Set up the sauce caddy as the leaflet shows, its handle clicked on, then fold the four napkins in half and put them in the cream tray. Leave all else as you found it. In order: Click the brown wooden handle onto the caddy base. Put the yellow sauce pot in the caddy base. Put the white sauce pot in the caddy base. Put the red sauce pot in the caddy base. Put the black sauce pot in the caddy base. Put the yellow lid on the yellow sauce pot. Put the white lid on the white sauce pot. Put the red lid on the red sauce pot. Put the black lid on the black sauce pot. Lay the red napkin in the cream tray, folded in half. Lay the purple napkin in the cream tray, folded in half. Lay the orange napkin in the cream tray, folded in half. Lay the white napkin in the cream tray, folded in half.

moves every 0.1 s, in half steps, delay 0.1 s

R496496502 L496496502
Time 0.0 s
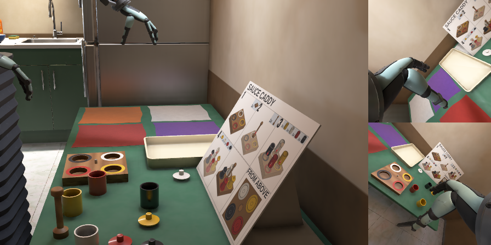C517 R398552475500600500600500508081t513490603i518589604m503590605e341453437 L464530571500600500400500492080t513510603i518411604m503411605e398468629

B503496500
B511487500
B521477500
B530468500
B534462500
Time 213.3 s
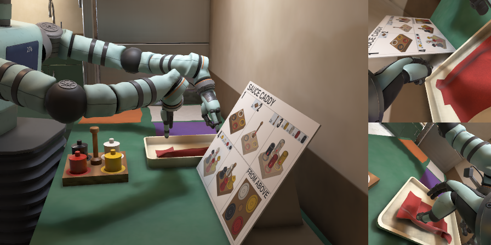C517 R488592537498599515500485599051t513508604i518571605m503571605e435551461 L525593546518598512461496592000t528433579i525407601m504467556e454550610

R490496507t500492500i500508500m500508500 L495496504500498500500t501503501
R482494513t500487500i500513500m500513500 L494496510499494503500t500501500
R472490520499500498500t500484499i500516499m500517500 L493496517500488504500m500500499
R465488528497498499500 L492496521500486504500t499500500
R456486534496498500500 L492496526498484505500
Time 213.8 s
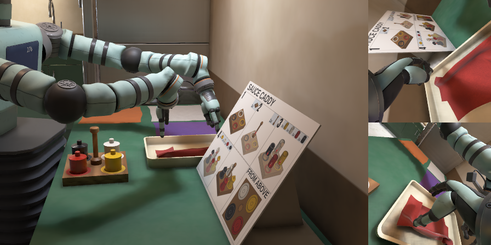C517 R483591541498599514500486599081t513492604i518588605m503588606e435551460 L524593549515598513455495589000t528434579i525408601m504466554e453550613

R451486541e506484504 L490496529496480506500
R449484542497500499500e507482505 L490496531496478506500
R448486540496500500500 L490498531499478507500
R448488536496498500500 L488500530499480507500
R448490531497498499500 L487504533497478508500
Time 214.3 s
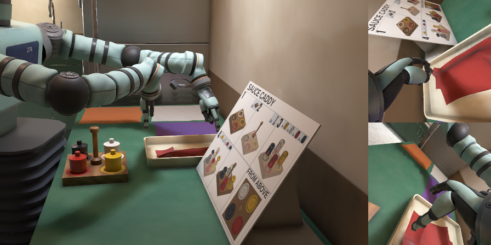C517 R468588553499600509499491600081t513490603i518589604m503590605e437546461 L521593559505599513436493577000t527434579i525408601m504466554e452550621

R449492529497498499500 L487506533497476508500
R449496524496498500500 L485510534497476508500
R449500518 L483512535497476508500
R451502514496500500500 L483514535497476508500
R451502512 L483516535497474508500
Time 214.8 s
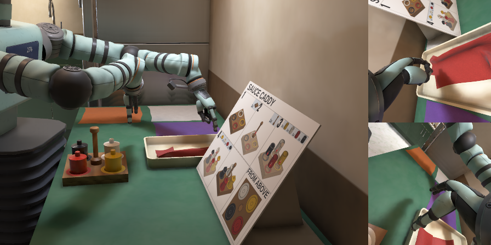C517 R456588558500600505498495600081t513490603i518589604m503590605e438543463 L517597567495599510422490562000t527434579i525408601m504466554e449551629

R451502512496498500500 L482518533497474508500
R452504510 L484524527499480507500
R453502509 L487530524499484507500
R457502507498500501500 L490534516500488504500
R462502505 L494532510501492502500
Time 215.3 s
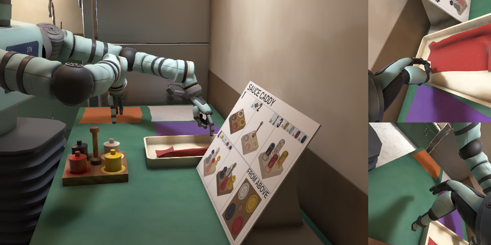C517 R443590562500600502498498600081t513490603i518589604m503590605e438542465 L514606575487599507412486546000t527434579i525408601m504466554e446554634

R471502500 L495526503
R478500500 L497520499
R482500500 L497516499500500500500
R487500500 L497512499
hold
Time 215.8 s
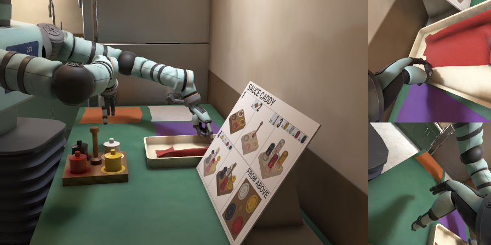C517 R438590562499600502498498600081t513490603i518589604m503590605e438543465 L514612575487599507412485545000t527434579i525408601m504466554e445557633

hold
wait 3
L499498498
hold
hold
hold
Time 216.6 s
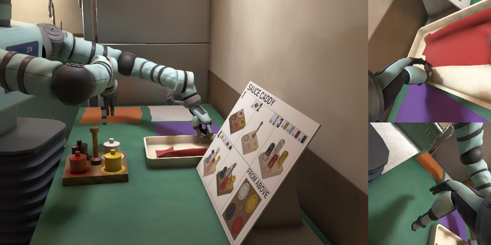C517 R438590562499600502497498600081t513490603i518589604m503590605e438543465 L514612575487599507412485545000t527434579i525408601m504466554e445557633

L501498497
L502502495
L500504496
L500502496
R497498499 L499500498
hold
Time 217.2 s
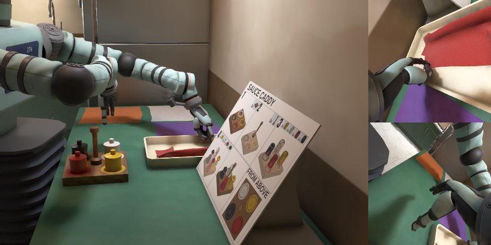C517 R438590562499600502497498600081t513490603i518589604m503590605e438543465 L515614575487599507412485545000t527434579i525408601m504466554e445558632

Li499500501
hold
Li499500501
hold
L499498498
L503498496
L506498495
L509498491
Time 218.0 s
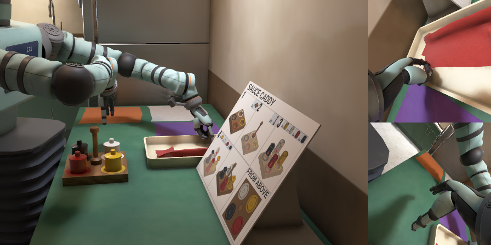C517 R438590562499600502497498600081t513490603i518589604m503590605e438543465 L515613574487599506412486545000t527434579i524408602m504466554e446558631

L509498487
L509498487i500500499
L510498489
L511498486
L509498487
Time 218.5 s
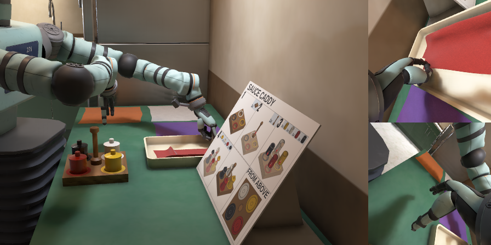C517 R438590562499600502497498600081t513490603i518589604m503590605e438543465 L519614571487599506412485545000t527434579i524408602m504466554e448558626

L506498488i501499500
L503498492
hold
hold
hold
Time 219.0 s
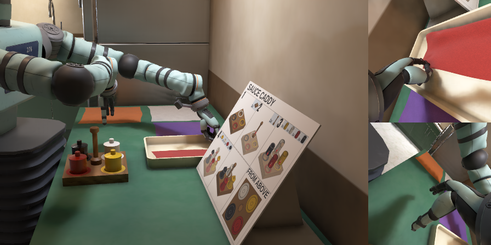C517 R438590562499600502497498600081t513490603i518589604m503590605e438543465 L520614570487599506412486545000t527434579i524407602m504466554e448558624

L501496497i500501500
L506496495
L510498493
L510498493
L509498496
L506498495i500500501
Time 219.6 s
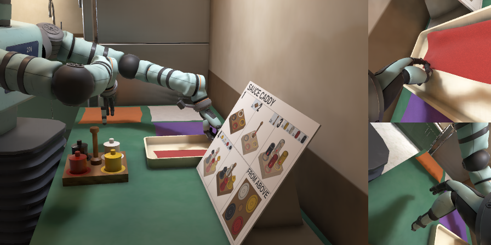C517 R438590562499600502497498600081t513490603i518589604m503590605e438543465 L523614568487599506412485545000t527434579i525408602m504466554e450558620

hold
hold
L498498501i499500500
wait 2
L498492501
L498484501
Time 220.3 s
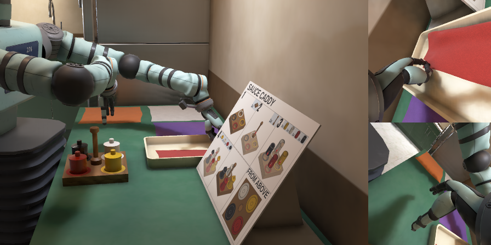C517 R438590562499600502497498600081t513490603i518589604m503590605e438543465 L524613568487599506412485545000t527434579i524408602m504466554e450557619

L504484505
L513490509
L513498509
L510502506
L504506503i501500500
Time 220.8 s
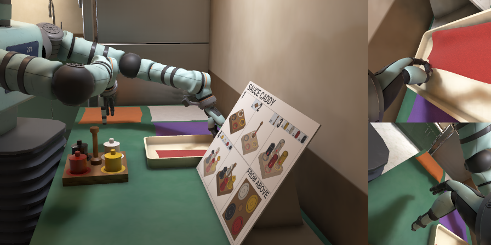C517 R438590562499600502497498600081t513490603i518589604m503590605e438543465 L527612570487599507412485545000t527434579i524408602m504466554e451556617

L500506500
hold
L497498499
L497498495
L498498492
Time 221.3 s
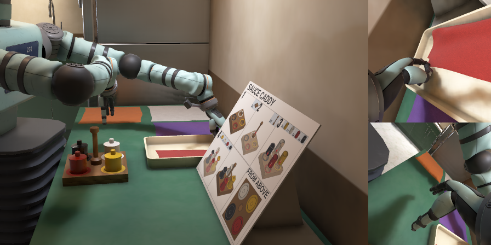C517 R438590562499600502497498600081t513490603i518589604m503590605e438543465 L528613570487599506412485545000t527434579i524408602m504466554e451557616

L498498490
L496498487
L498498486i499500500
L498498487
hold
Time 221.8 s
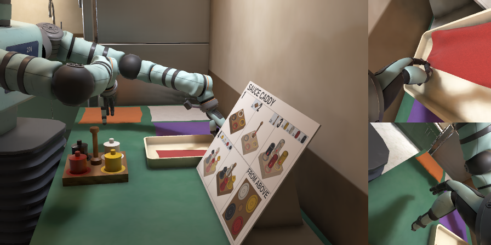C517 R438590562499600502497498600081t513490603i518589604m503590605e438543465 L528614567487599506412486545000t527434579i524408602m504466554e451557613

hold
hold
L496488500i501501499
L496476500
L496464500i501500500
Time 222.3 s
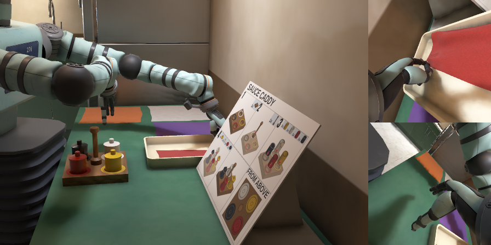C517 R438590562499600502497498600081t513490603i518589604m503590605e438543465 L528612566487599507412485545000t527434579i524408602m504466554e452556614

L495454503
L486450509500504500500e503476521
L477452517500508500500
R497498499 L465466532500512500500
L453480545500516500500
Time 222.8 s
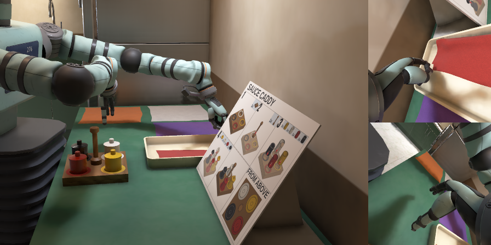C517 R438590562499600503497497600081t513490603i518589604m503590605e438543465 L525601569488599507414486549000t527434579i524408602m504466554e450551624

L446488550499520503500
L441494553499520503500
L440496555501520502500
L440496555501522502500
L440496555499522503500
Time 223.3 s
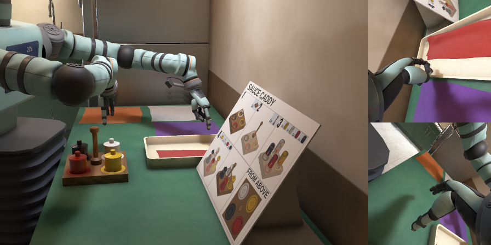C517 R438590562499600502497498600081t513490603i518589604m503590605e438543465 L510599584490599510424486564000t527434579i524408602m504466554e440551645

L442496554499522503500
L443502556499520503500
L443506556501520502500
L445508557501518502500
L447512556499518503500
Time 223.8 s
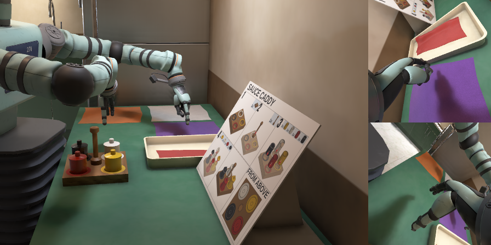C517 R438590562499600502497498600081t513490603i518589604m503590605e438543465 L495600600492599512438486577000t527434579i524408602m504466554e427548660

L447514556501518502500
L448514558500518500500
L448516558500518500500
L452518554501516502500
L463522540501512502500
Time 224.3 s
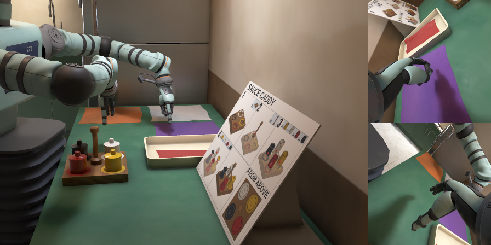C517 R438590562499600502497498600081t513490603i518589604m503590605e438543465 L481605617494599513452486587000t527434579i524408602m504466554e413544670

L474526525501508502500
L485524514
L492520506500502500500
L496516502
L497512499
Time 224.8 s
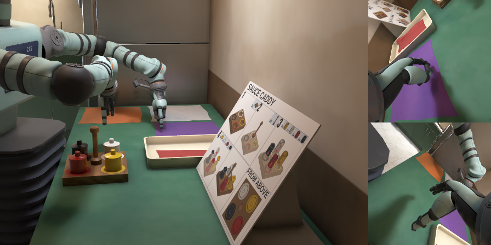C517 R438591562499600502497498600081t513490603i518589604m503590605e438543465 L477612622494599513457486589000t527434579i524408602m504466554e410546671

L497506499
hold
hold
hold
L496500497
L496502497
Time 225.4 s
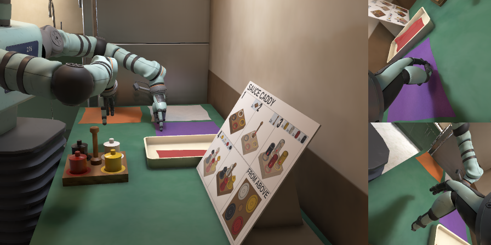C517 R438590562499600502497498600081t513490603i518589604m503590605e438543465 L477614622494599513457485589000t527434579i524408602m504466554e410547671

L499502498
L499502498
L497500499
Li499499500
hold
hold
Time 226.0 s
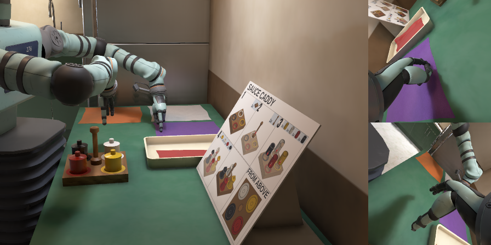C517 R438590562499600502497498600081t513490603i518589604m503590605e438543465 L477615622494599513457486589000t527434579i524408602m504466554e409547671

L495500498
L490500498
L484500499
L477500498
L470500497i502501500
L465500497i503502500
